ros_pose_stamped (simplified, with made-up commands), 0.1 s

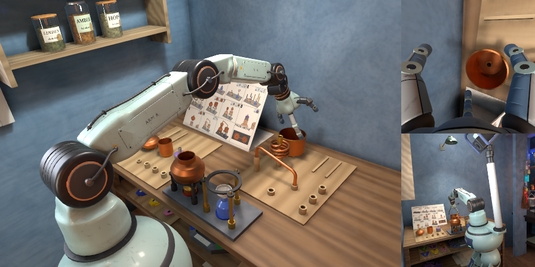R -109 -815 919, -25 -45 -85, 42 74 -52, 142, tips 0 -79 147, 68 40 146, -68 40 147. Base. Camera -579 149 1472, 64 -59 -49, -71 -70 -8
pose: {position: {x: -0.1085, y: -0.8153, z: 0.9192}, orientation: {x: -0.244, y: -0.931, z: 0.262, w: 0.066}}
gripper: {position: 0.1420}
thumb: {thumb_x: 0.0000, thumb_y: -0.0791, thumb_z: 0.1465}
index: {index_x: 0.0683, index_y: 0.0396, index_z: 0.1465}
middle: {middle_x: -0.0683, middle_y: 0.0396, middle_z: 0.1467}
base: {forward: 0.0000, left: 0.0000, turn_left: 0.000}

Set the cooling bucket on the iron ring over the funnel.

pose: {position: {x: -0.1085, y: -0.8153, z: 0.9172}, orientation: {x: -0.245, y: -0.931, z: 0.263, w: 0.066}}
gripper: {position: 0.1414}
thumb: {thumb_x: 0.0000, thumb_y: -0.0790, thumb_z: 0.1466}
index: {index_x: 0.0676, index_y: 0.0390, index_z: 0.1465}
middle: {middle_x: -0.0685, middle_y: 0.0399, middle_z: 0.1463}
base: {forward: 0.0000, left: 0.0001, turn_left: 0.000}
